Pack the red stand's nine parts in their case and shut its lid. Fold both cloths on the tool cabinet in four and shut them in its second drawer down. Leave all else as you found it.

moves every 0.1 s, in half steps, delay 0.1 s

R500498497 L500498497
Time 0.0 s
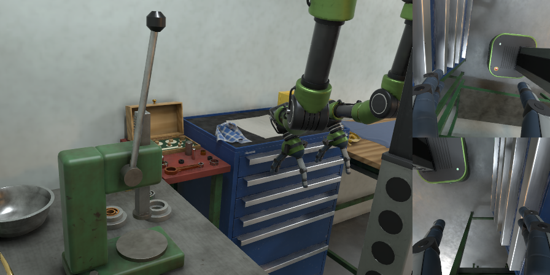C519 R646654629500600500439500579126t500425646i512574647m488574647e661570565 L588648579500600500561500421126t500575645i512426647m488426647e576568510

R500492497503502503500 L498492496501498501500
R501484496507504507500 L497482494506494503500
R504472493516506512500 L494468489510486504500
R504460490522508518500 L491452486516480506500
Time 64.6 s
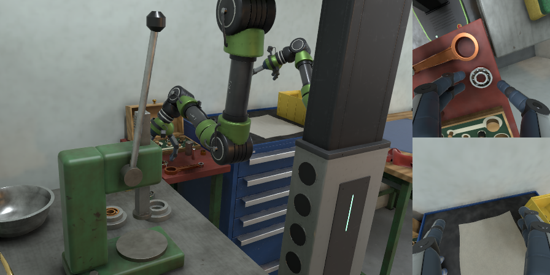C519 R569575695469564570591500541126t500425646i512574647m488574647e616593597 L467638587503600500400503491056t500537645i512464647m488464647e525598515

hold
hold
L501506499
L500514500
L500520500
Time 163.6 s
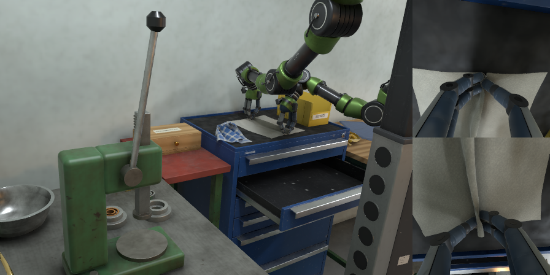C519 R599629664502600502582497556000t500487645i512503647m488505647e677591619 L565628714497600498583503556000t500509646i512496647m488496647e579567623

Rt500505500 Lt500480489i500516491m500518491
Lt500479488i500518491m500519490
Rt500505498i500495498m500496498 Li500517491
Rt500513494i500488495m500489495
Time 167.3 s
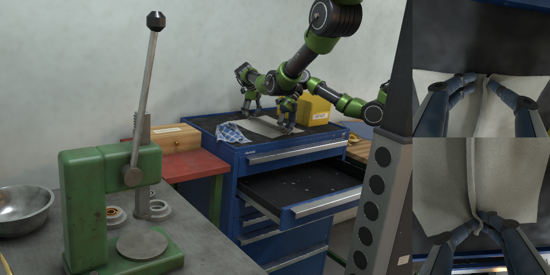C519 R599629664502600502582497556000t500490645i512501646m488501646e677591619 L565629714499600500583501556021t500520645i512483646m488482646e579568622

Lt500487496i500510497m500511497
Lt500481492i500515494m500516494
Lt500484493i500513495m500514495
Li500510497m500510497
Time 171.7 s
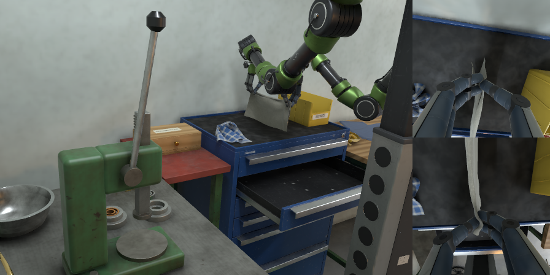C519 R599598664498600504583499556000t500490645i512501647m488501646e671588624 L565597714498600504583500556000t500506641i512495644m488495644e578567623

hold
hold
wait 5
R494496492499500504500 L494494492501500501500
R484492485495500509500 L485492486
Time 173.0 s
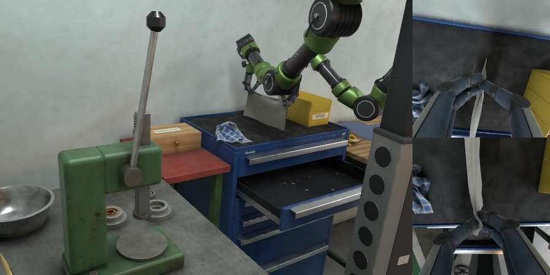C519 R595596661492600501583507556000t500490645i512501647m488501646e671588624 L562596711497600505583500556000t500506641i512495644m488495644e577568622

R450486459487502523500 L450488462
R449490461488502522500 L450490462501502501500
R448496460488502519500 L449496461
R448502460488502519500 L449500461500502500500
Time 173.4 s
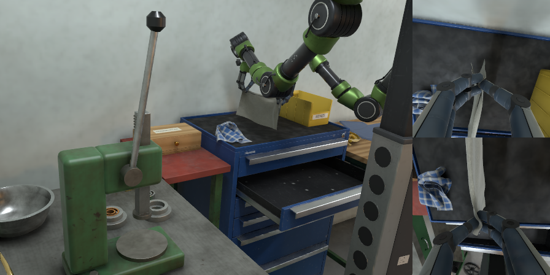C519 R586594655479598495582521554000t500490645i512501647m488501646e671588622 L553594706496600507583500555000t500506641i512495644m488495644e573569618

R448504460489502517500 L448502462500502500500
R449506461489502517500 L449502464
R455506466492502514500 L456502468499502501500
R465504473492502512500 L466502474
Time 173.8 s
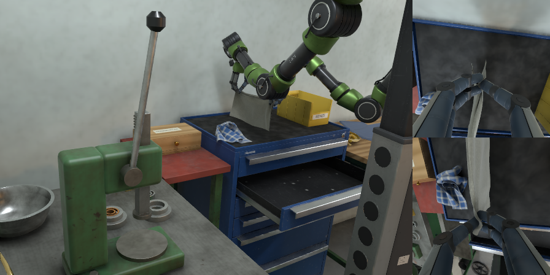C519 R577594649470595489580532551000t500490645i512501647m488501646e670589620 L545594700496600507584499554000t500506641i512495644m488495644e570571615

R479502481 L480502484
L491500492
hold
hold
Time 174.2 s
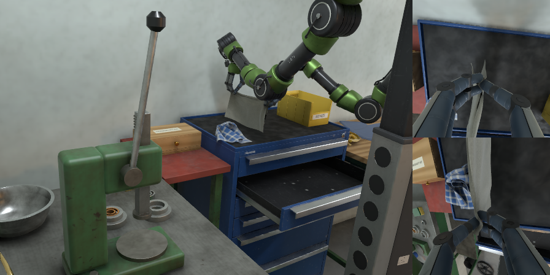C519 R572595646465593486579537549000t500490645i512501647m488501646e670589619 L540595697496600506584500554000t500506641i512495644m488495644e568571614

hold
hold
hold
hold
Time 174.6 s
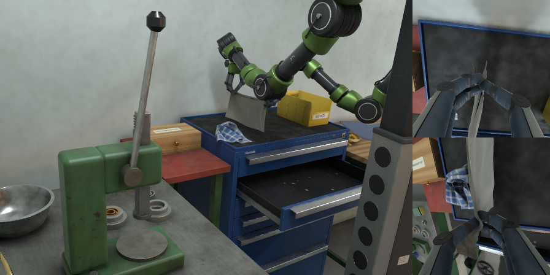C519 R572595646465593486579537549000t500490645i512501647m488501646e670589619 L540595697496600506584500554000t500506641i512495644m488495644e568571614

hold
hold
R506504500 L507502501
R510510501499500501500 L510508504497500503500
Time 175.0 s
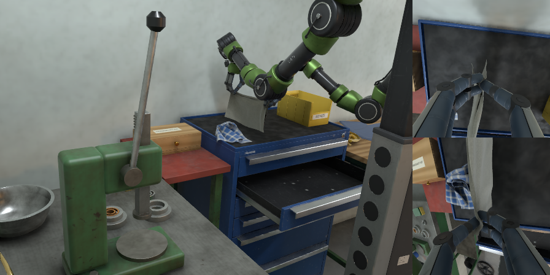C519 R572595646465593486579537549000t500490645i512501647m488501646e670589619 L540595697496600506584500554000t500506641i512495644m488495644e568571614

R516518506 L516516506495502506500
R520524508497500503500 L520522511492502509500
R523526510 L525526512492502509500
R527528512497498503500 L527526515492500509500
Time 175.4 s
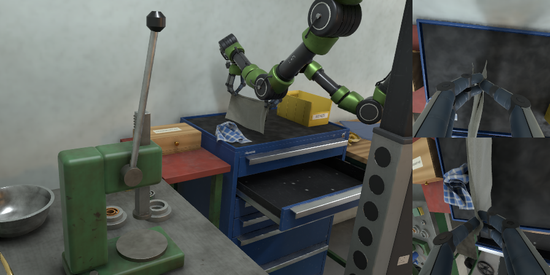C519 R574597646464592485578538549000t500490645i512501647m488501646e672590619 L541597698494600504585504553000t500506641i512495644m488495644e569571615

R529526513 L529524516492500509500
R530524514496498502500 L532524516492500509500
R532524516 L533522517493500507500
R533524517 L533522517493500507500
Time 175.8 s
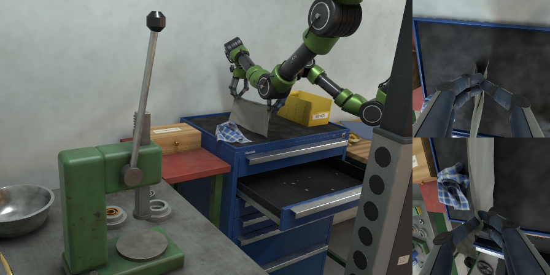C519 R578602649463592484578540549000t500490645i512501647m488501646e675591618 L545602700489599499585510552000t500506641i512495644m488495644e572570617

R533522517497500500500 L532520519493500507500
R532520516 L532520519495500509500
R532522516 L532522519495500509500
R532522516 L533522517495500509500
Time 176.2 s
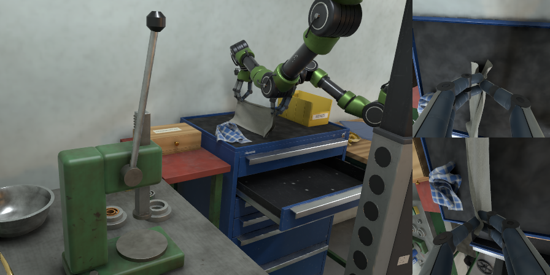C519 R582605652463591482578541548000t500490645i512501647m488501646e679592618 L550605703485599495584515552000t500506641i512495644m488495644e575570619

R530524517499498501500 L532522516493500507500
R529524516 L530522517495500506500
R529524516497498500500 L529524516495500506500
R529526516 L529524516496500507500
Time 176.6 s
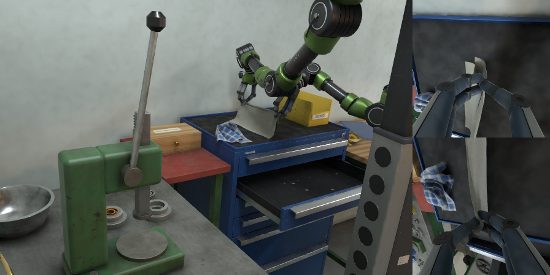C519 R587609655463591481577542549000t500490645i512501647m488501646e682593617 L555609706481598491583521551000t500506641i512495644m488495644e578569621

R529526516 L529524516495500509500
R529526513 L529524516495498509500
R529524513 L530524517495498509500
R527524515 L532524516495500506500
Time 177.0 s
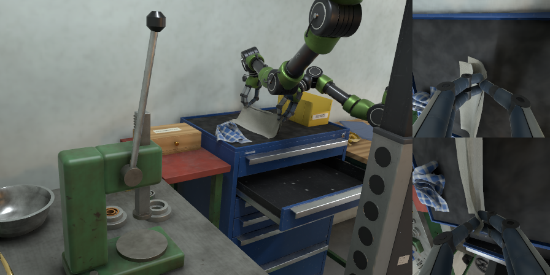C519 R591614657463591480577542548000t500490645i512501647m488501646e684593617 L559613709477597488582526551000t500506641i512495644m488495644e581567624

R529524516499500499500 L529524516495500506500
R529526516 L529524516496500507500
R529526516 L529524516495500509500
R529526516 L529524516495500509500
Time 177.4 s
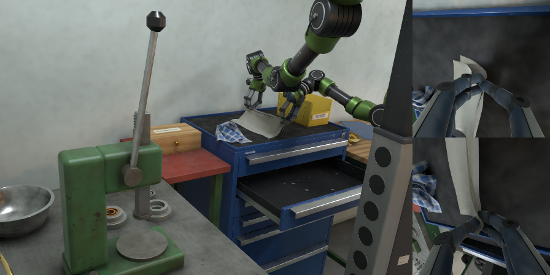C519 R596618660463591480577542548000t500490645i512501647m488501646e686594617 L564617712473595485581530550000t500506641i512495644m488495644e584565627

R527524515499498501500 L529522516493500507500
R529524513 L529524516495500506500
R527524515 L530524514495500506500
R527524515499500499500 L527524515496500507500
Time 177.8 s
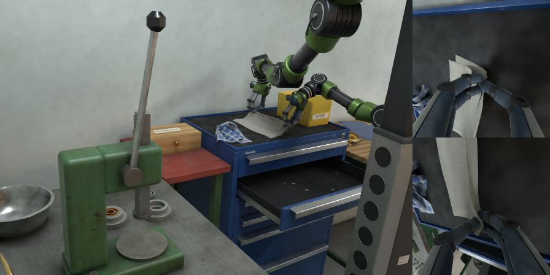C519 R600622663463591479577543548000t500490645i512501647m488501646e688594616 L568622714469593481579536549000t500506641i512495644m488495644e587561631

R525522512 L525520512496500507500
R520516508 L520514508
R513510504 L513508504
hold
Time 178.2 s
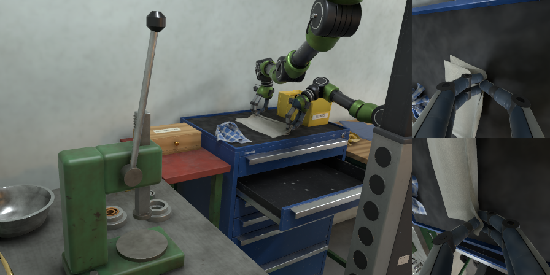C519 R604626665464590478577543548000t500490645i512501647m488501646e689595616 L572625717466592479578540548000t500506641i512495644m488495644e589556635

hold
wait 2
Rt500520489i500484491
Rt500513493i500492495m500493495 Lt500494498i500505498m500504498
Rt500499498i500508499m500508499 Lt500506502i500493501m500493501
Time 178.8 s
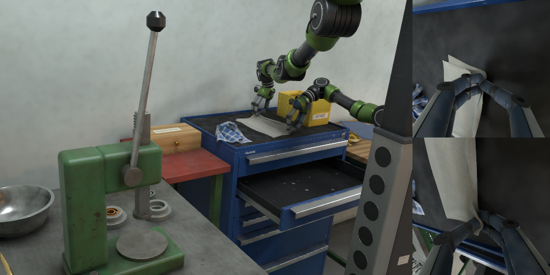C519 R605626666464591478577542548000t500490645i512501647m488501646e689595616 L573626717466592479578540548000t500506641i512495644m488495644e590555635

Rt500489500i500517500m500517500 Lt500515504i500485502m500485503
Rt500486501i500520500m500520501 Lt500516504i500484502m500484503
Ri500516501m500516501
Rt500495501i500508501m500508501 Li500495501m500495501
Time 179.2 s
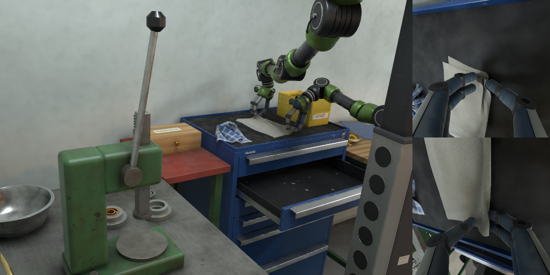C519 R605626665464591478577542548019t500480645i512517646m488517646e689595616 L573626717466592479578540548021t500520645i512481646m488482647e590555635

Ri500502500m500502500 Lt500501500i500499500m500499500
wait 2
R506490503t500491500i500509500m500508500 L506488500t500508500i500492500m500492500
R512478505t500486500i500515500m500514500 L511478502501500499500t500514500i500486500m500485500
R516464509503500497500 L516462506504500496500t500513500
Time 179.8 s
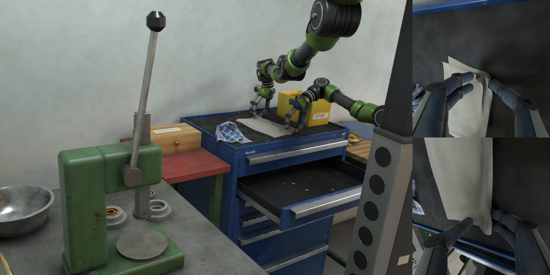C519 R605626666464591478577542548029t500476646i512522646m488522646e689595616 L573626717466592479578540548028t500523646i512478647m488478647e590555635

R519450509505500494500i500508500 L519452506507500493500
R513440504510500490500 L513440504512500487500
R506432500516502485500 L506434497518500484500
R497428494521504484500 L494428492523502481500
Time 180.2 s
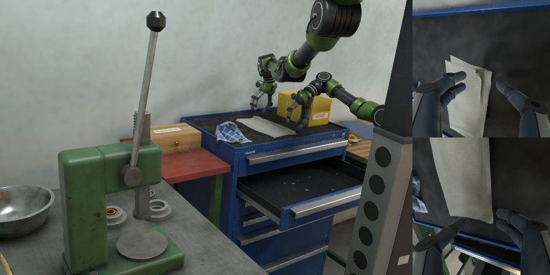C519 R608619667466592480578539549054t500464646i512535646m488535646e689594617 L576619719469593482579536549054t500536646i512465647m488465647e590557634

R491428492523504484500 L490430488525502479500
R490436490521504486500 L490438488522502482500
R493450490517502488500 L493452490518502487500
R497468494 L495468493511502491500
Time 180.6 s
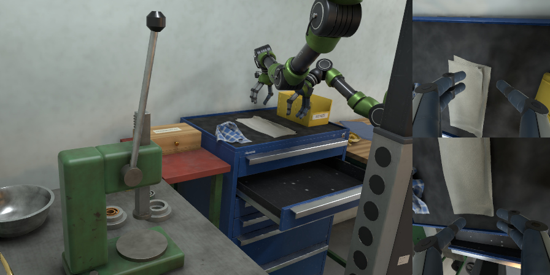C519 R607609667474596492582527551054t500464646i512535646m488535646e686594618 L575609718479598495583520552054t500536646i512465647m488464647e587564628

hold
hold
R501498499501500499500
R500498497
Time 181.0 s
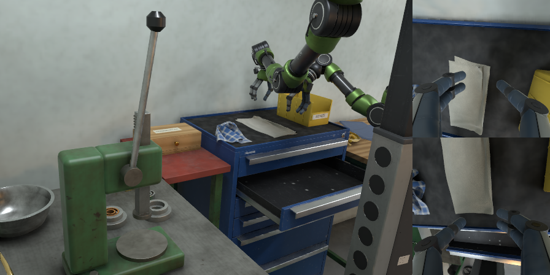C519 R606605667477597496583522552054t500464646i512535646m488535646e684593619 L574605718483599499584515552054t500536646i512465647m488464647e586566626

hold
hold
hold
R501488499e499490501 L501488499e499486501
